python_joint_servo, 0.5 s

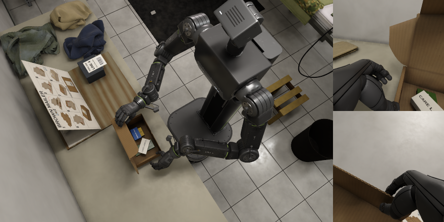R joints 13 24 -38 116 -39 -35 73, 555 -58 1067, 78 32 -54, 58 -2 82, 14, tips 12 26 104, 17 51 104, 7 54 105, -10 53 103, -23 52 91. L joints 3 28 -31 115 -4 -57 94, 497 126 910, 37 -53 -76, -82 -58 1, 44, tips 8 -10 104, 18 -66 106, 3 -67 105, -11 -67 102, -23 -68 92. Torso joints 827. Base. Camera 601 325 2189, -21 -28 -94, -85 53 3
right.servo_j([0.228, 0.422, -0.665, 2.019, -0.681, -0.610, 1.270])
right.gripper.move(0.014)
right.move_thumb(0.012, 0.026, 0.104)
right.move_index(0.017, 0.051, 0.104)
right.move_middle(0.007, 0.054, 0.105)
right.move_ring(-0.010, 0.053, 0.103)
right.move_little(-0.023, 0.052, 0.091)
left.servo_j([0.045, 0.489, -0.534, 1.999, -0.078, -0.996, 1.633])
left.gripper.move(0.044)
left.move_thumb(0.008, -0.010, 0.104)
left.move_index(0.018, -0.066, 0.106)
left.move_middle(0.003, -0.067, 0.105)
left.move_ring(-0.011, -0.067, 0.102)
left.move_little(-0.023, -0.068, 0.092)
torso.move(0.827)
base.move(0.000, 0.000, 0.000)

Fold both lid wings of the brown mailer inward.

right.servo_j([0.164, 0.721, -0.510, 2.276, -0.154, -0.795, 1.358])
right.gripper.move(0.028)
right.move_thumb(0.012, 0.019, 0.104)
right.move_index(0.018, 0.060, 0.105)
right.move_middle(0.004, 0.059, 0.105)
right.move_ring(-0.010, 0.061, 0.102)
right.move_little(-0.023, 0.062, 0.092)
left.servo_j([0.158, 0.700, -0.454, 2.007, 0.337, -0.864, 1.515])
left.gripper.move(0.037)
left.move_thumb(0.012, -0.015, 0.104)
left.move_index(0.018, -0.062, 0.105)
left.move_middle(0.003, -0.062, 0.105)
left.move_ring(-0.011, -0.062, 0.102)
left.move_little(-0.023, -0.064, 0.092)
